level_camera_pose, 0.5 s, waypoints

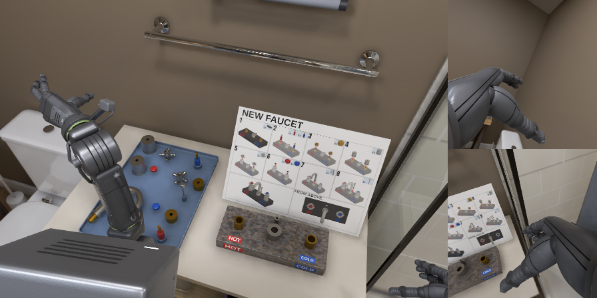R 355 623 260, -54 65 53, 79 18 58, 81, tips 13 -10 103, 18 89 104, 3 90 105, -11 90 102, -24 88 86. L -333 435 591, -13 20 97, 90 43 3, 81, tips 13 11 103, 20 -89 104, 5 -89 105, -9 -34 56, -18 -32 51. Base. Camera 885, 1 72 69, 100 -1 0
R589656315446565553579518558081t500500500i500500500m500500500r500500500l500500500 L417609398487520597590543503081t500500500i500500500m500500500r500500500l500500500 B500500500

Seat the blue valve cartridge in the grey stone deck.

R589656315446565554579518558081 L417608397487520597590543503081l501499501 B509525488
